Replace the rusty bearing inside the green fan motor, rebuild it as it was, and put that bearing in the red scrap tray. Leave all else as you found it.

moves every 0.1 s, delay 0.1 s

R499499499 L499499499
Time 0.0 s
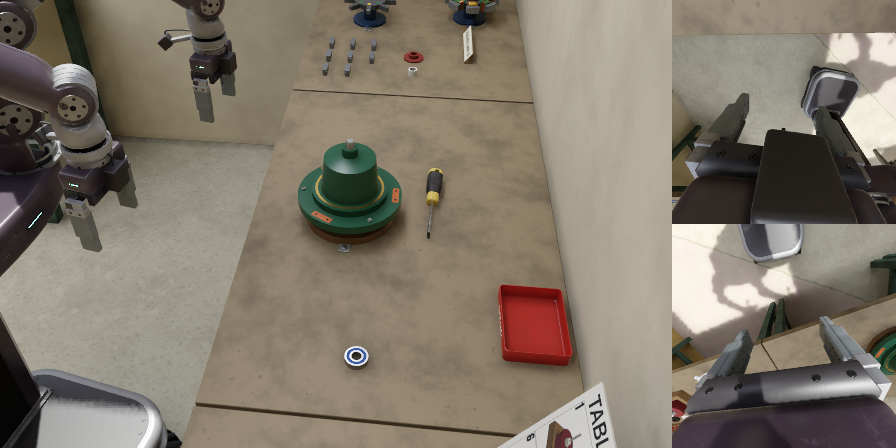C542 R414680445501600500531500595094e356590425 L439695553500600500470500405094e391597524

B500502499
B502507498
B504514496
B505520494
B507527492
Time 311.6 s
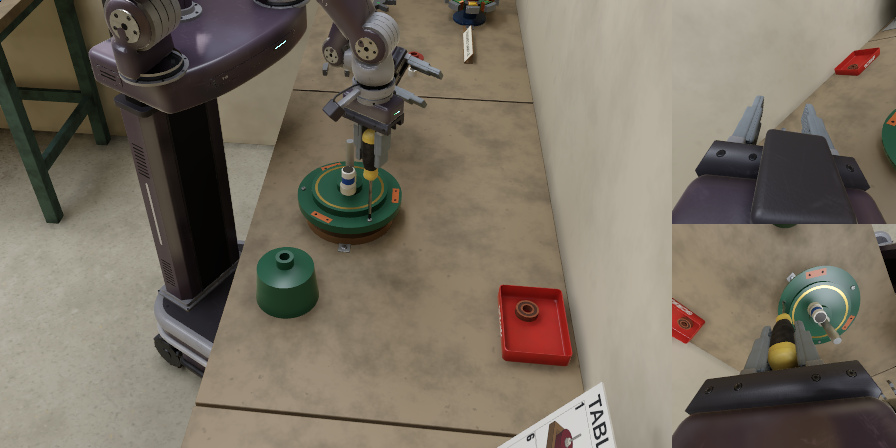C542 R517685494501600501410500543031e466584514 L550684550579506439450565442056e513613578

R499499500500443500500
R499499500500442499500
R500499500500442499500
R500499501500443500500
R499499501500447500500
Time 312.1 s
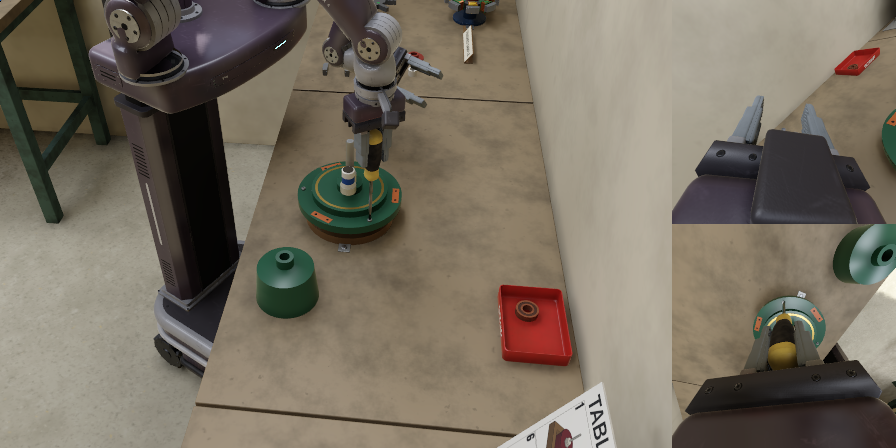C542 R517685493499600501420500440031e467585514 L550684550579506439450565442056e513613578

R499501500500467500500
R499504500500488500500
R499503500500498500500
hold
hold
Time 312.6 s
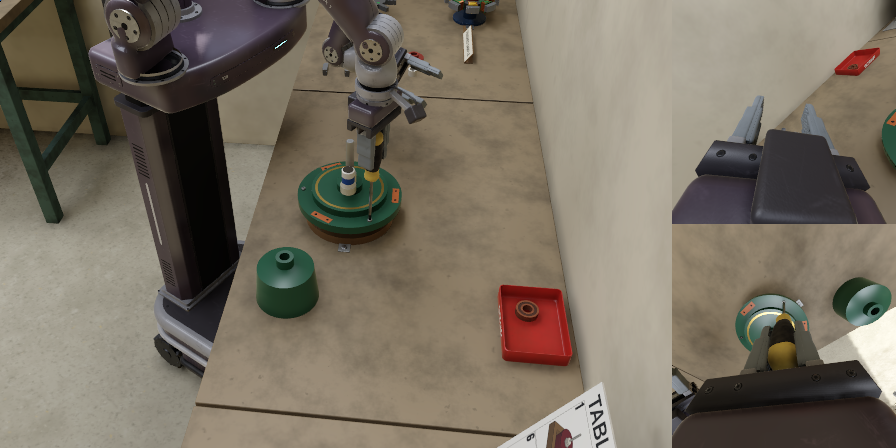C542 R517686493499600501441500419031e468585513 L550684550579506439450565442056e513613578

R499502500500525500500
R498502500500549500500
R498502500499557500500
R499502501499558500500
R499502500499558500500
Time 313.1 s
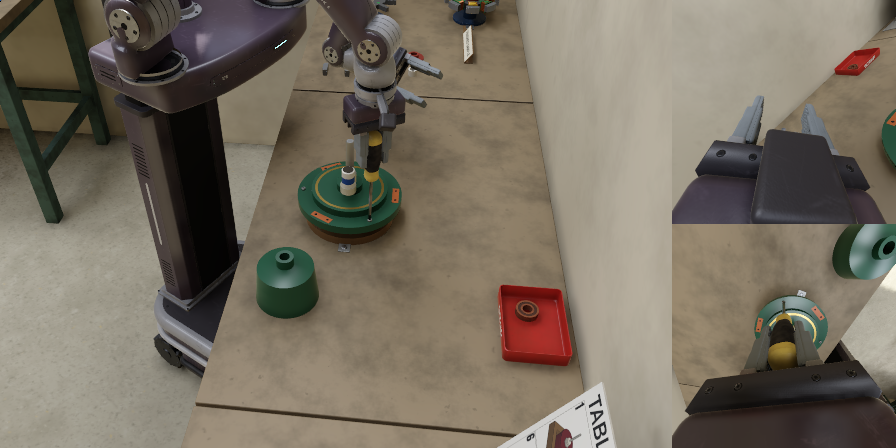C542 R517686494500600501401500484031e467585513 L550684550579506439450565442056e513613578

R498502500500559500500
R498502500500559500500
R499502501500559500500
R499502501499558500500
R499502501499559500500
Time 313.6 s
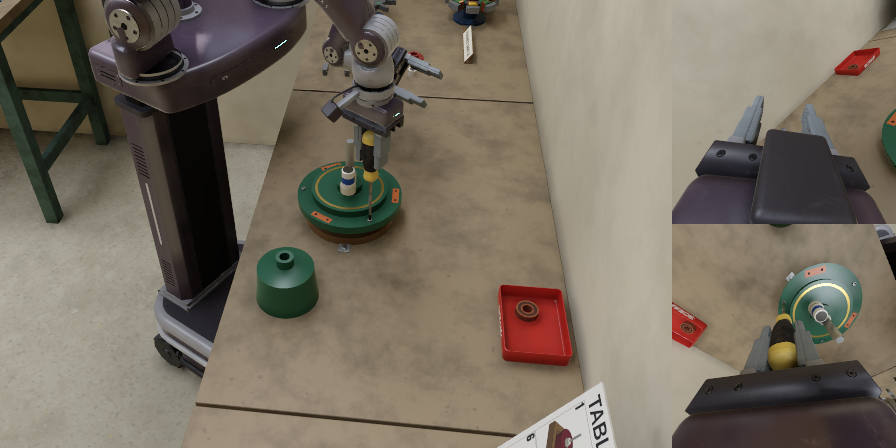C542 R517686494502600501440500580031e467585514 L550684550579506439450565442056e513613578

R499502500500559500500
R499502500500559500500
R498502500500559500500
R498502500500558500500
R499502500500558500500
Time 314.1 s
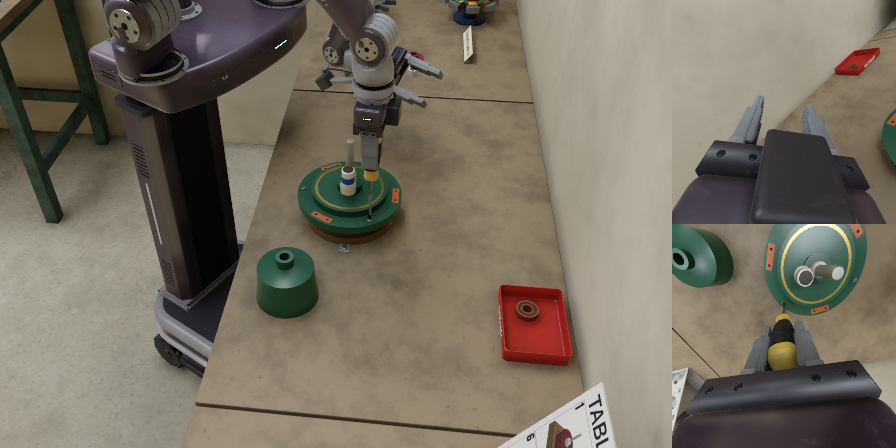C542 R517686494502600500543500590031e467584514 L550684550579506439450565442056e513613578

R499502501499559500500
R499502501499558500500
R499502500500558500500
R499502500500560500500
R498502500500559500500
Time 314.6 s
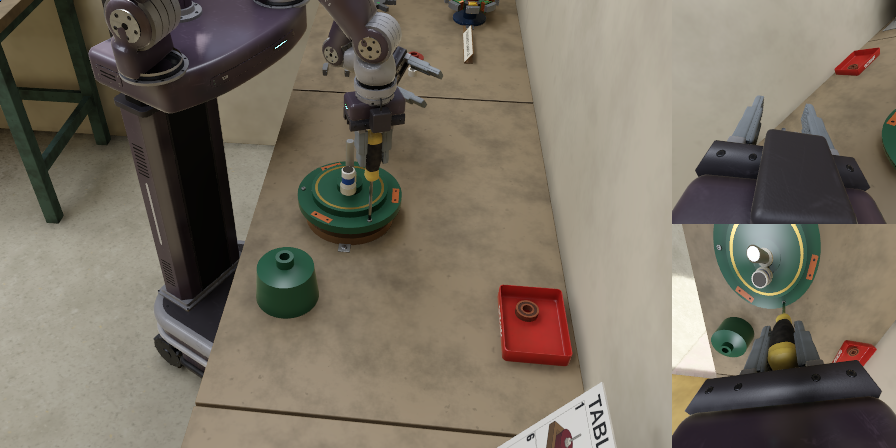C542 R517686494500600499600500502031e467585514 L550684550579506439450565442056e513613578

R498502500500558500500
R498501500499555500500
R499499501499534500500
R499496500500508500500
R498496500500478500500
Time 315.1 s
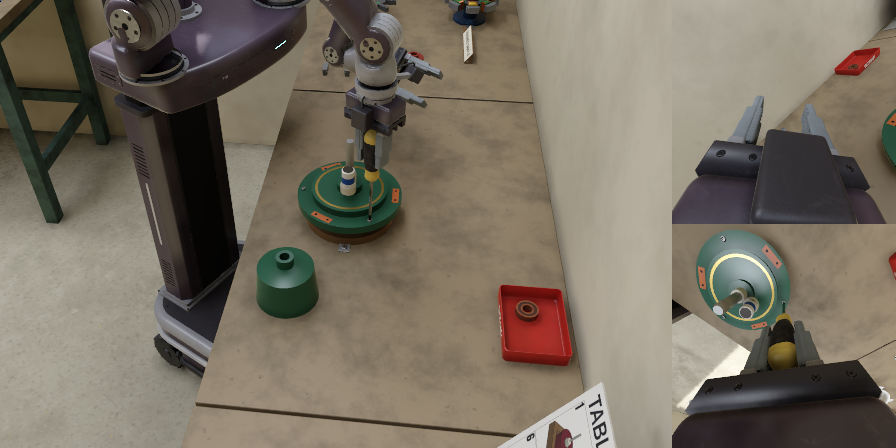C542 R517686494499600499577500437031e467585514 L550684550579506439450565442056e513613578

R498497501500455500500
R498499501500445500500
R499499501500442500500
R499499500500443500500
R499499500501443500500
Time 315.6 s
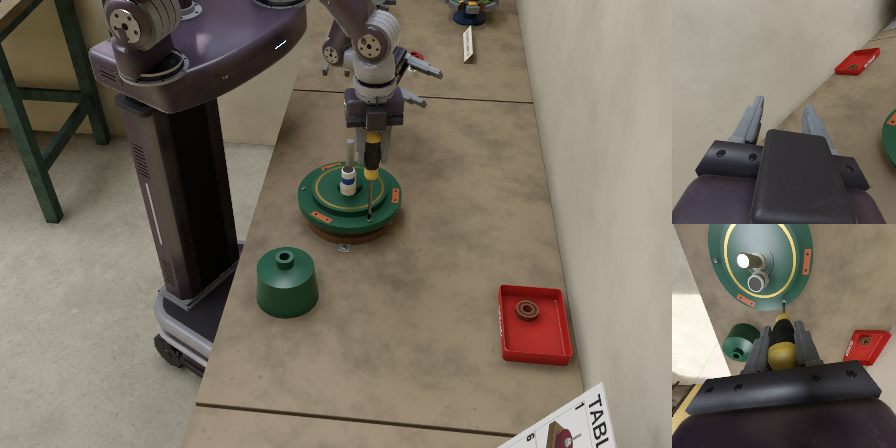C542 R517685494501600498596500529031e467584515 L550684550579506439450565442056e513613578

R499499500501443500500
R499499500500443500500
R499499500500442500500
R498499501500442500500
R498499500500442500500
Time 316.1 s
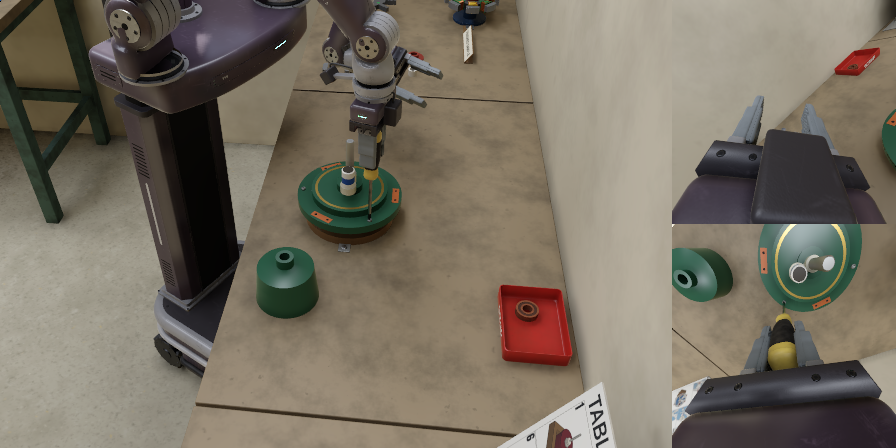C542 R517685494501600500518500598031e466584514 L550684550579506439450565442056e513613578

R499499500500443500500
R499499500500443500500
R499499500500442499500
R499499500500442499500
R499499500500443500500
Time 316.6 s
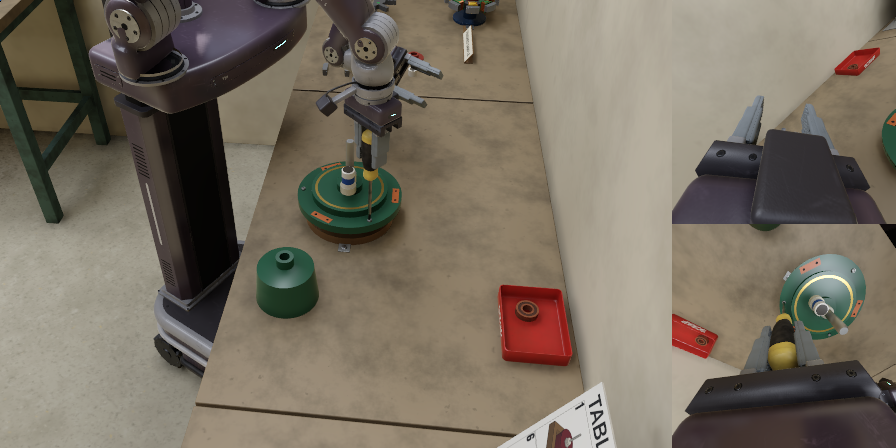C542 R517685493502600501422501562031e466584514 L550684550579506439450565442056e513613578

R500499500500442500500
R500499501500442500500
R499499501500442500500
R499499501500443500500
R499499500500443500500
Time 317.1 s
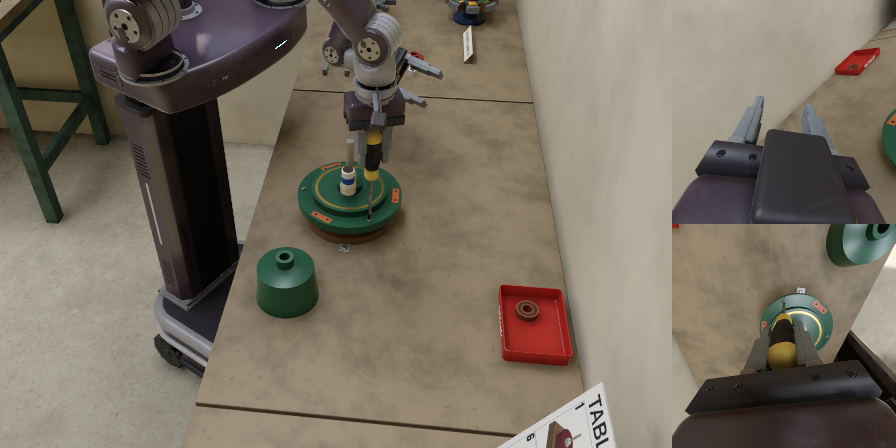C542 R517685494500600501409500459031e467585514 L550684550579506439450565442056e513613578

R499499500500446499500
R499501500500466499500
R499504501500488500500
R499503500500498500500
hold
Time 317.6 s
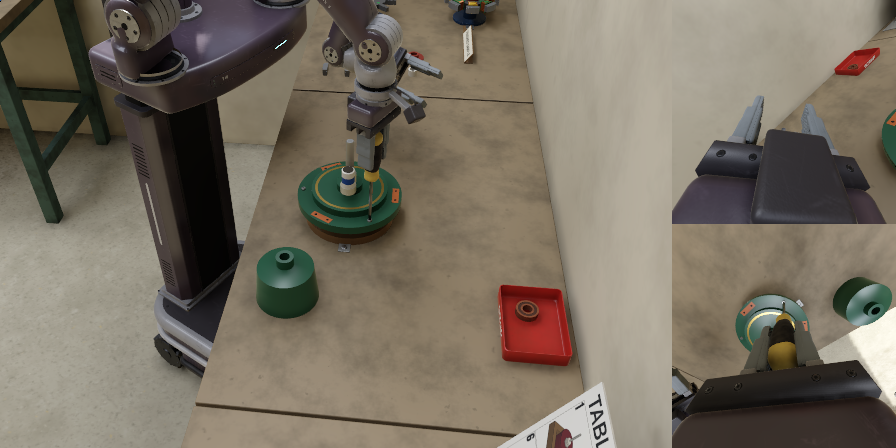C542 R517686494499600501441500419031e467585514 L550684550579506439450565442056e513613578

hold
hold
R499502500500523500500
R499502500500546500500
R499503501500555500500
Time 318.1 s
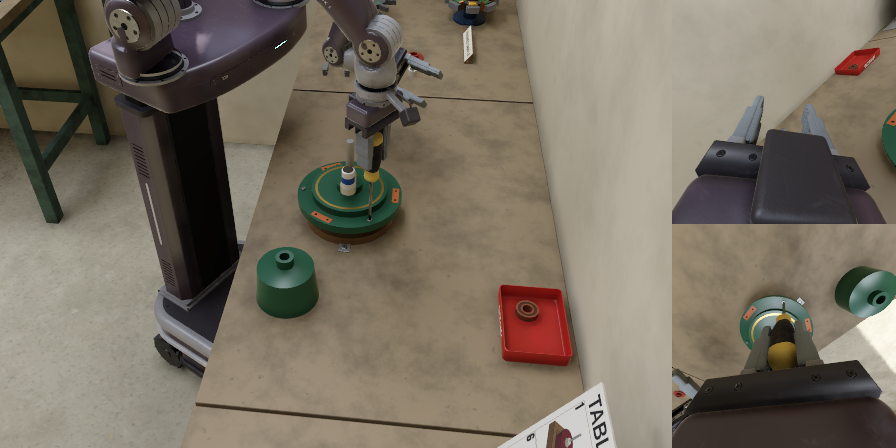C542 R517686493500600502418501443031e467585513 L550684550579506439450565442056e513613578

R499503501499555500500
R499503501499555500500
R499503500500555500500
R498502500500556500500
R498502500500555500500
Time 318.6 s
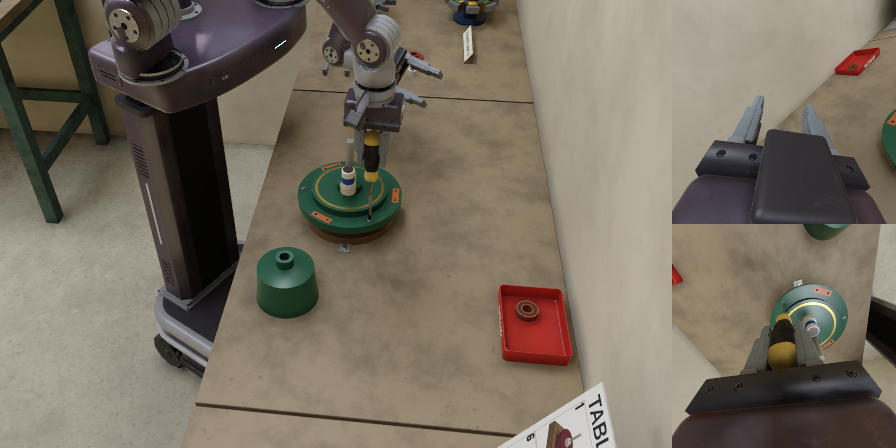C542 R517686494501600501409500541031e467585513 L550684550579506439450565442056e513613578

R498502500500555500500
R498502501499555500500
R499502501499555500500
R499502500500556500500
R499502500500556500500
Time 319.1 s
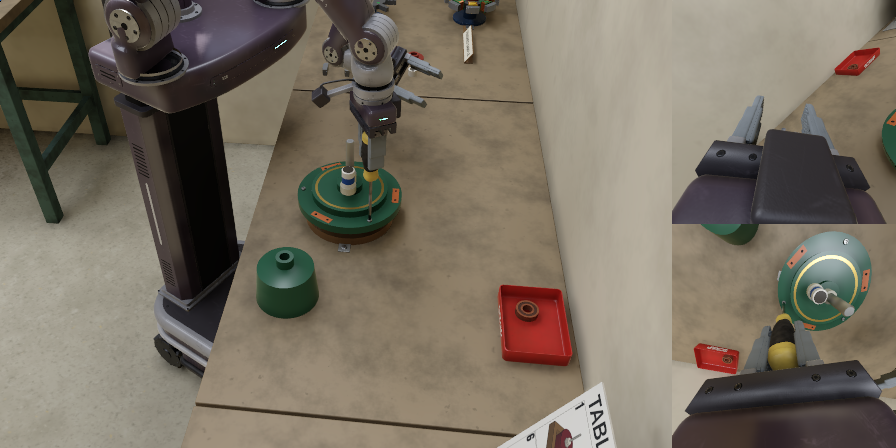C542 R517686494502600500487500599031e467584514 L550684550579506439450565442056e513613578

R499502500500552500500
R498502500500534500500
hold
hold
hold
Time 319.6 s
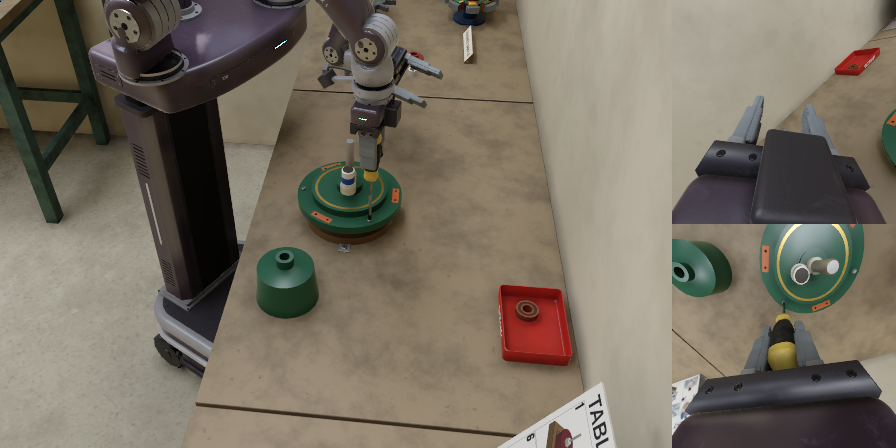C542 R517686494502600500534500594031e467584514 L550684550579506439450565442056e513613578

R499501500500498500500
R499498500500495500500
R499490500499496500500
R499482501500501499500
R502480505502514496500
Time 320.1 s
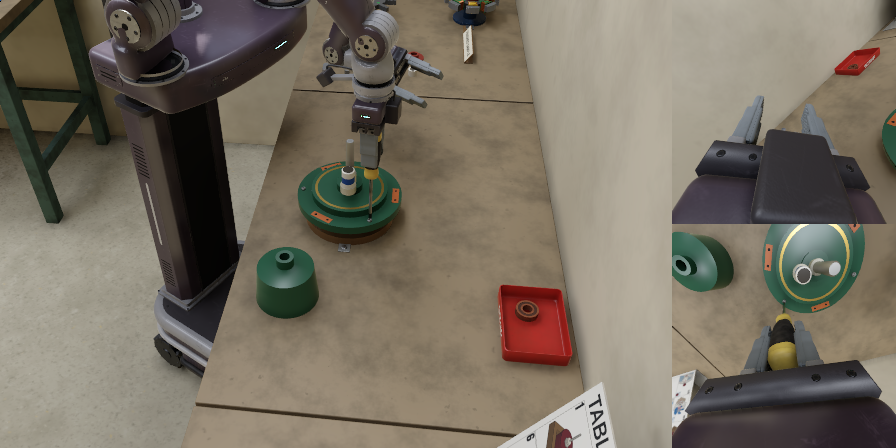C542 R517682494502600500531500595031e465582515 L550684550579506439450565442056e513613578

R507483511506527493500
R517491521510538491500
R525500530514545490500
R530503535518548492500
R530503537522547494500
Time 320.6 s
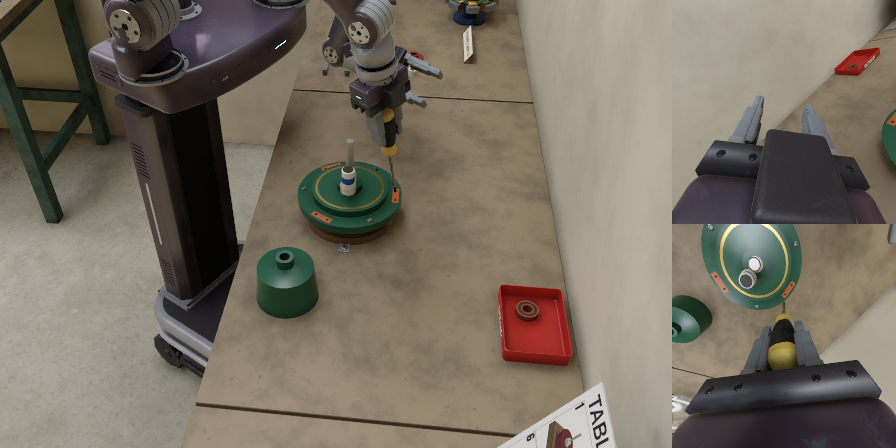C542 R527679506521597512583476550031e464581517 L550684550579506439450565442056e513613578

R529502537525546496500
R528502537528544499500
R529502538531543502500
R529502537532540505500 L497499498500501500500
R526501534531536508500 L491500488500504500500
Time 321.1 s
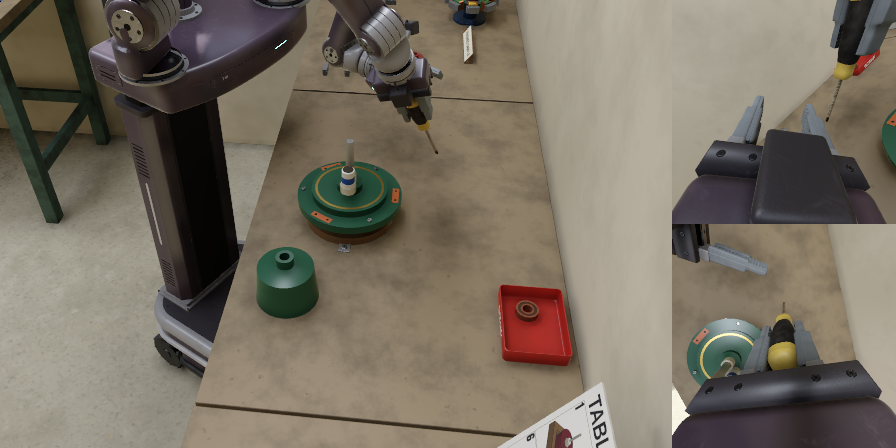C542 R543681526539585536588477459031e470587519 L550684550579507439450565443056e513613578

R523500530528530509500 L486500478501507499500
R513499518517517505500 L495500475500506500500
L508500475499504500500
L516500478
L517501483
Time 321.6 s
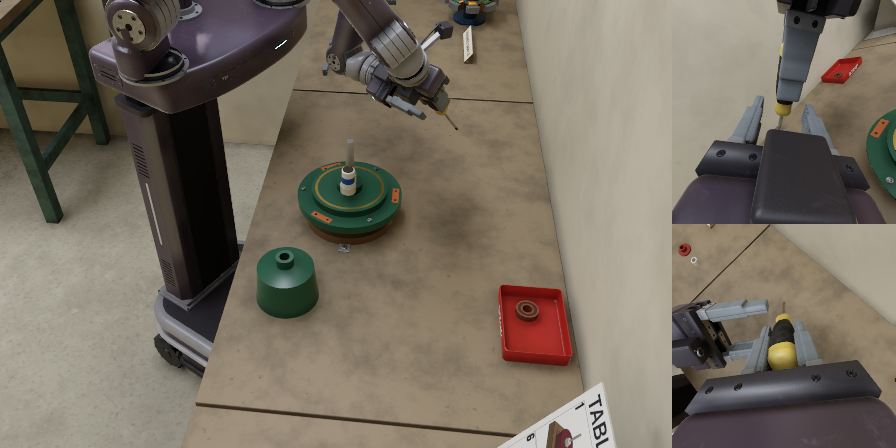C542 R549681534543577546574499432031e474591520 L551685537573506432446565447056e511613573

L510500491
L503499497501500501460
L499499500501500500460
L498499501500500500460
L499499501500500500471
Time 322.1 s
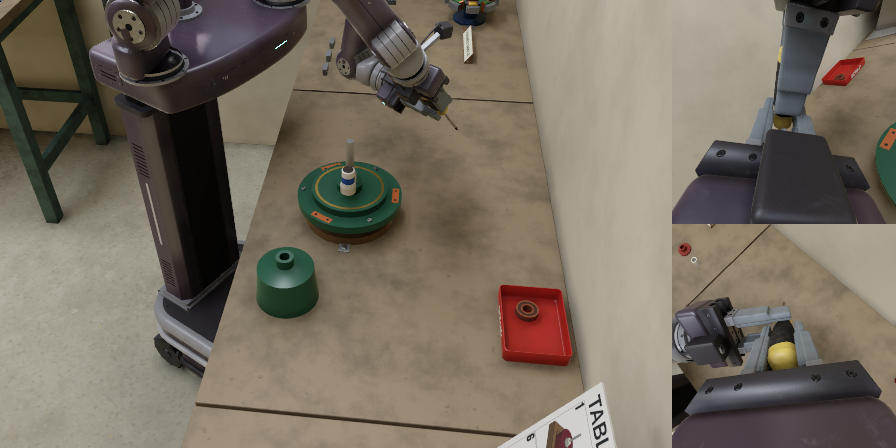C542 R549681534543578546574499433031e474591520 L554685535573507432445565447029e512613573

hold
hold
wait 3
R499499500500500500526
hold
hold
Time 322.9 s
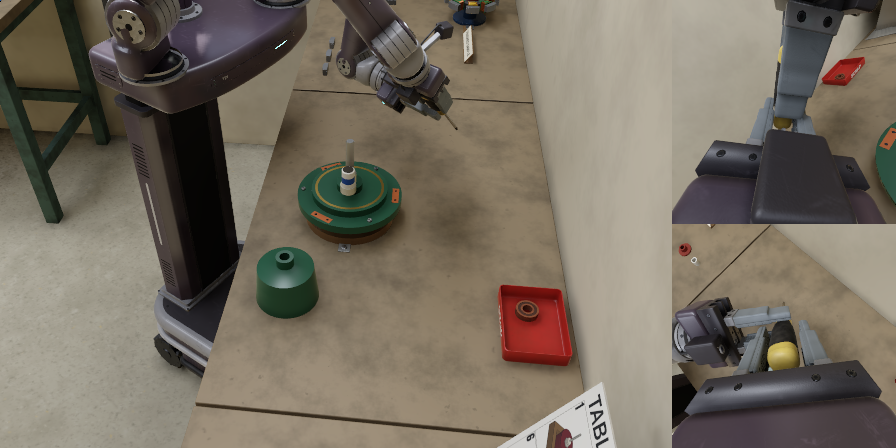C542 R550681534543577546574499433057e474591520 L554685535573507432445565447029e512613573

L498499500
R495493497
R488481490
R481472482500500500508
R476469475499500500500
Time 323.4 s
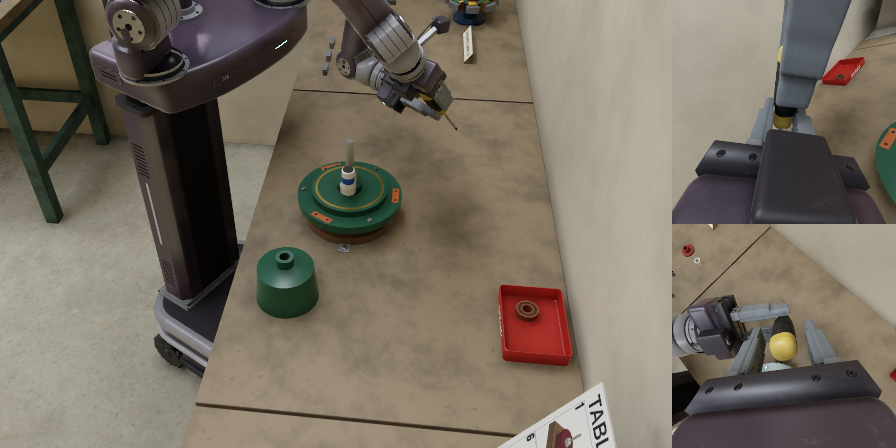C542 R545675530543577546574499432065e469585518 L554685535573507432445565447029e512613573

R471479469496501501500 L500499498498499504500
R467498465491502503500 L503499494495499512500
R464511463489502505500 L506498490493499519500
R463516463488502505500 L508497488492497523500
R463517462488502506500 L508498487492496526500
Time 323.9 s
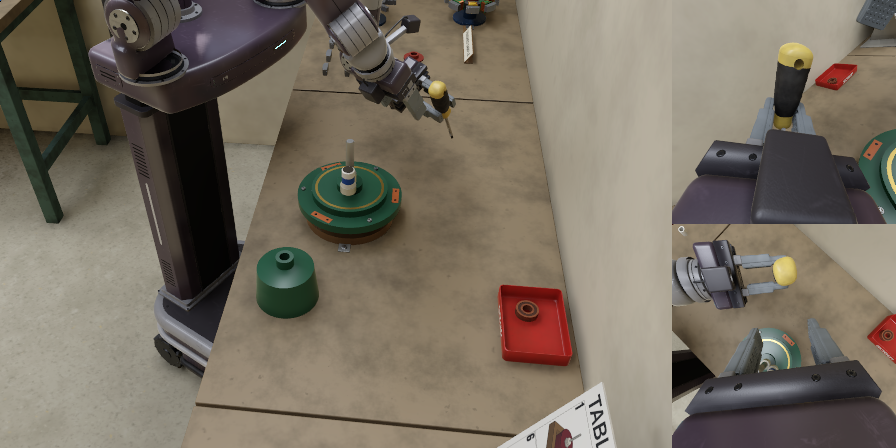C542 R528674511541585532572492431065e458578514 L557685531572518433433543440029e511606573

R463516463488502507500 L507498487492495526500
R462517463488501507500 L507497487492494526500
R462517462489500508500 L506499489492493526500
R462517462490500509500 L506501490493491525500
R462516462490500509500 L505503491493490525500
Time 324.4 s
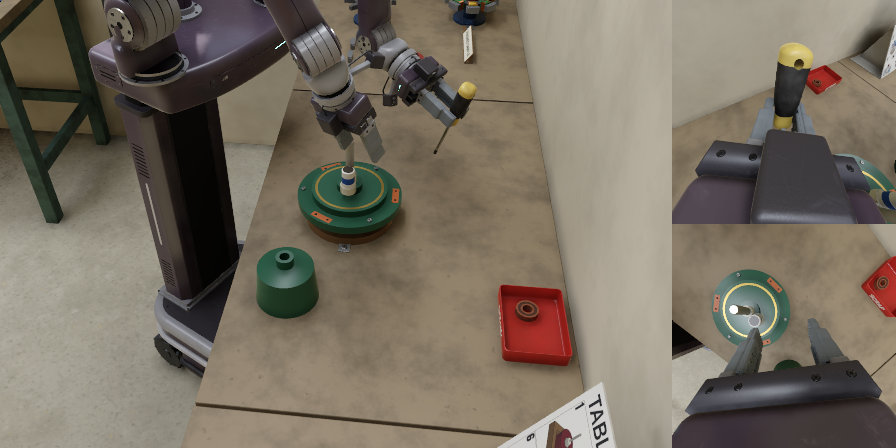C542 R509683490530594514572487432065e454577508 L561685524565542437431498427029e509595574

R461516463491499510500 L503505493493489525500
R461516464492499511500 L501507496494488524500
R462516464494499511500 L499510497495487523500
R462516464495498511500 L499512498495486523500
R463516466496498511500 L498514500496485523500
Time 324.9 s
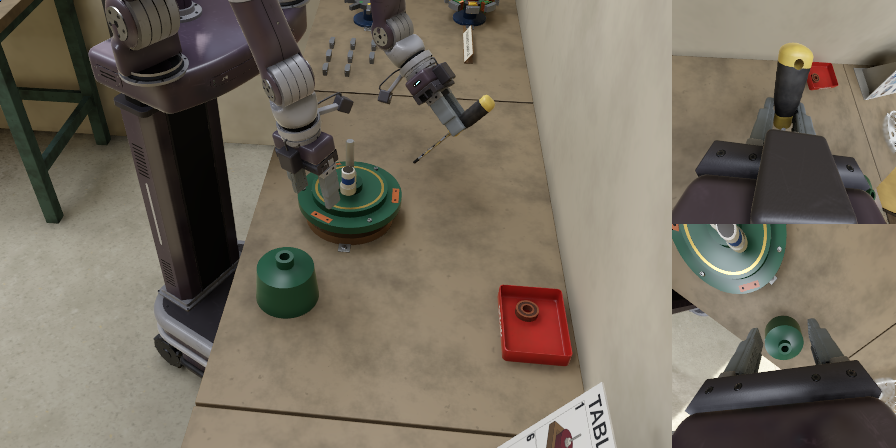C542 R489692470512599503576493435065e451580499 L562690521555563445459463417029e509591573

R465518469497498511500 L496516502496483523500
R474521477498498509500 L495517503497482521500
R487524489 L494518503498482520500
R495520498 L494518503498481520500
R499510501 L494518504499480520500
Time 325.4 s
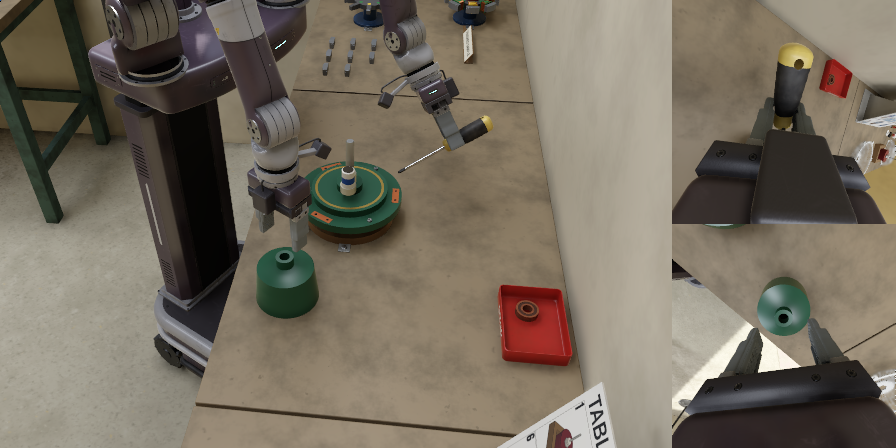C542 R478703460501600501578500437065e453588490 L560700522542580458508450414029e511593570

L494517505499480519500
L494517504500479518500
L494518504501479517500
L494518504502478516500
L494517504503477515500
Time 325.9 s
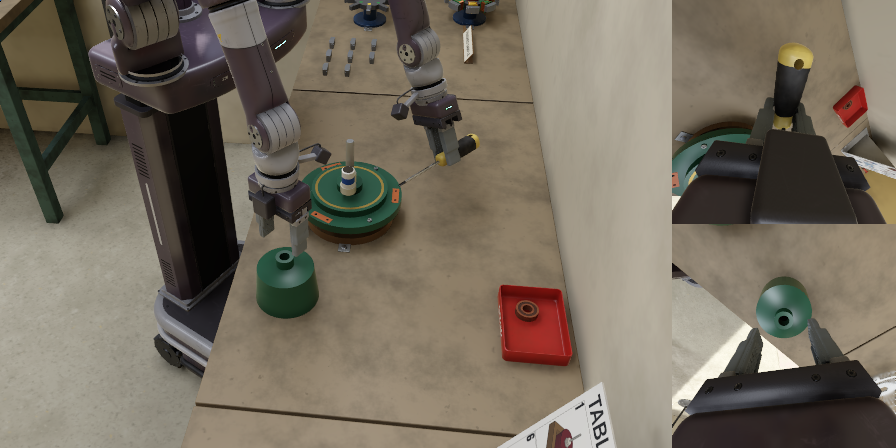C542 R478704460500600500578500437065e453589490 L557711524527592473556462427029e515599566

L494517504504476515500
L494517504504476514500
L493517504505476513500
L494517504506476511500
R499499501 L495517504507476510500
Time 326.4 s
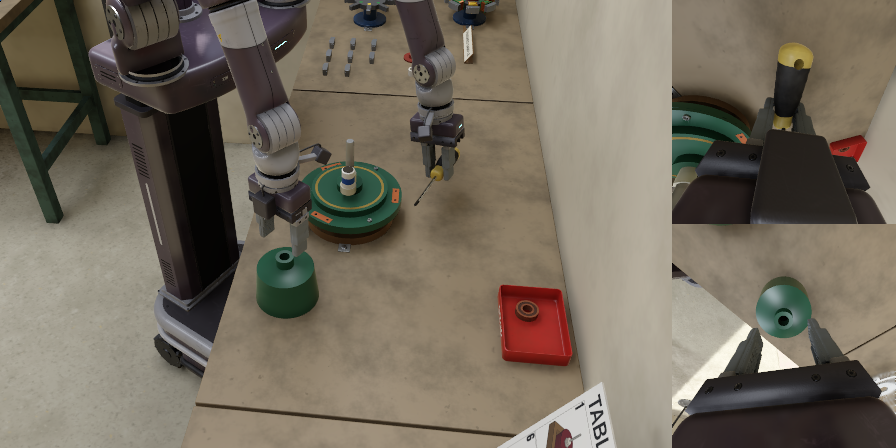C542 R478704460500600500578500437065e453589490 L554721525510599490590487459029e519608560

L495518504507478509500
L495520504506482507500
L497522503504488504500
L498524502
L499520501
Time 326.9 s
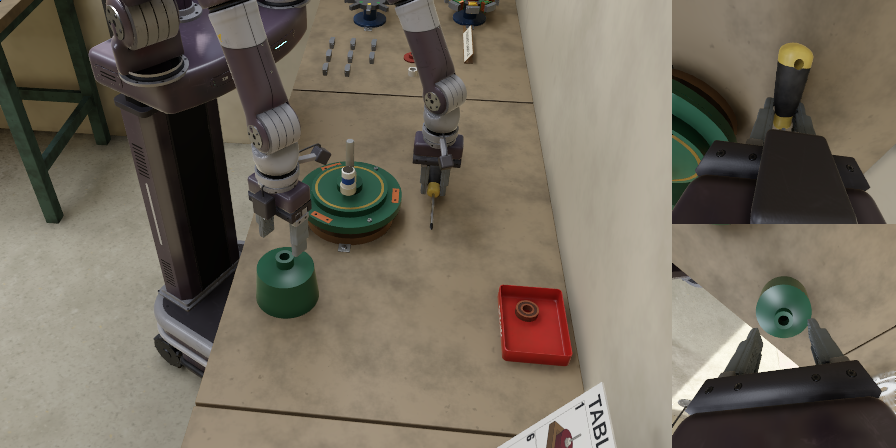C542 R478704460500600500578500437065e453589490 L552733526500600501599500485029e522621557

L500512501
L500504501
hold
hold
hold
hold
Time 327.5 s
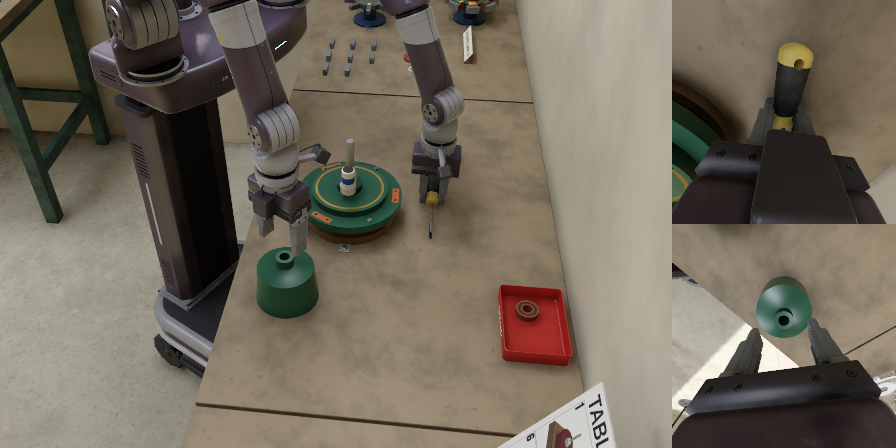C542 R478704460500600500578500437065e453589490 L552737526500600501599500485029e522624556

hold
R500498502
hold
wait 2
R500510501500500500488 L500499501500500500535
R500520502 L500496501
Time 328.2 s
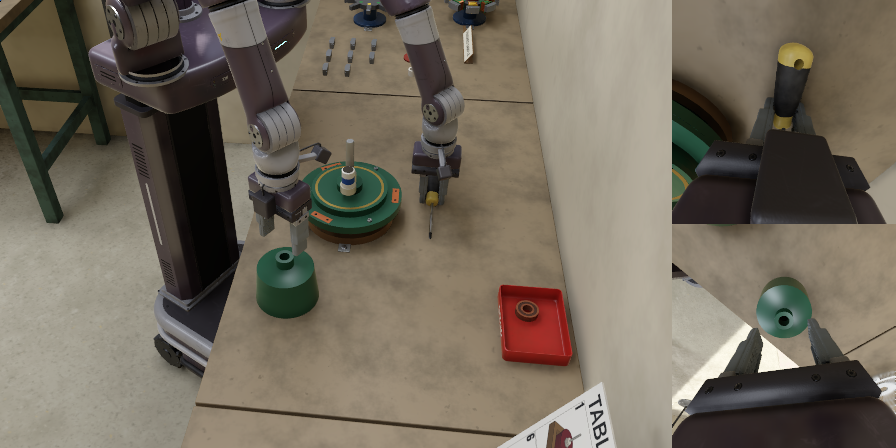C542 R478705460500600500578500437056e453590489 L552737527500600501599500485031e522624556

R500521502 L500482500
R500519501 L500466502500499500532
R499517501 L503457510500497500500
R499515502 L507455521500495500500
R500508502 L511457532500493500500
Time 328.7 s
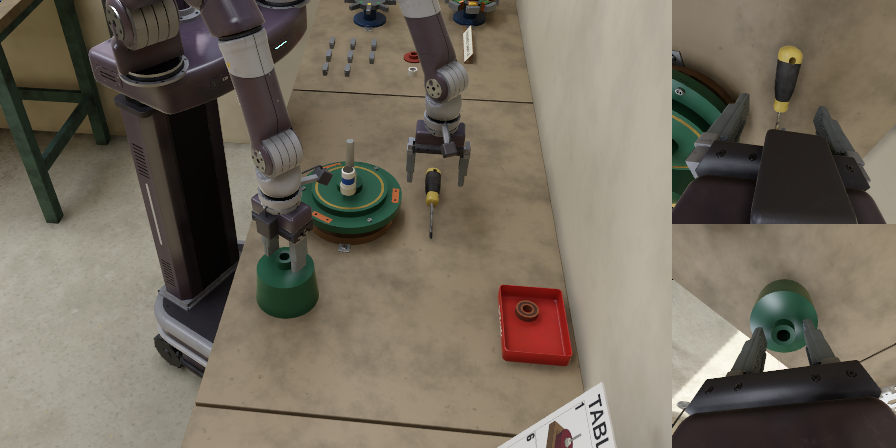C542 R478716460500600501578500437053e457598486 L554720531501600501599499489094e521609561

R500502501499500500460 L514462539500491500500
R500499501499500500460 L516464543500490501500
R500499501500500500468 L515466543501490501500
L515465543501490500500
L516465542501489500500
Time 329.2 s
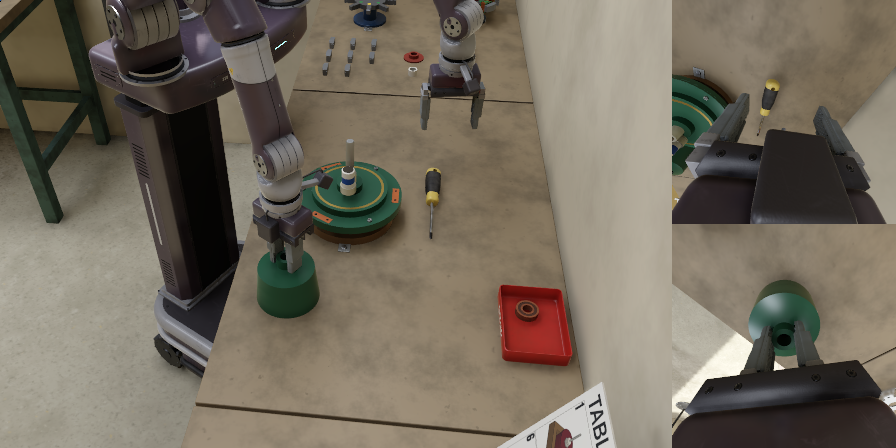C542 R479717460500600500578500437030e457599485 L562700553501600500600499507094e522591578

R499499501 L514468539501490500500
L512472534501492500500
L507483521
L502494508
hold
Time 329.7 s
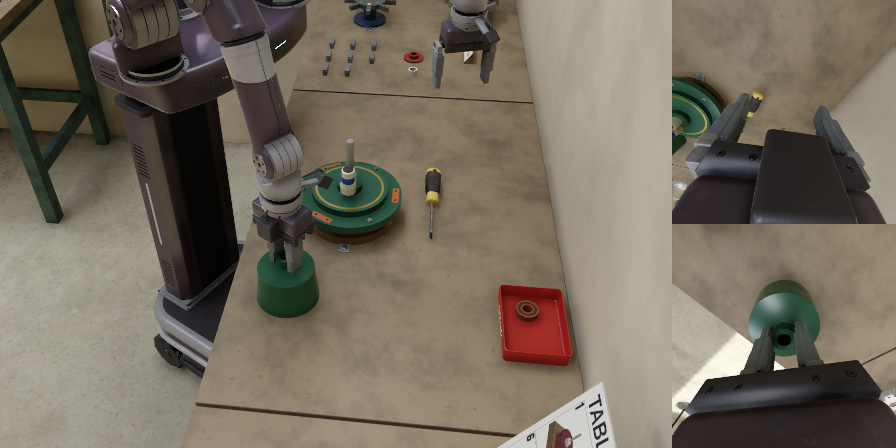C542 R479717461500600500578500437030e457599485 L567689566501600500598499518094e521584587

hold
R499482500 L499499501500499500500
R499464501
R500452504 L499498502500500500500
R503447508 L499499501
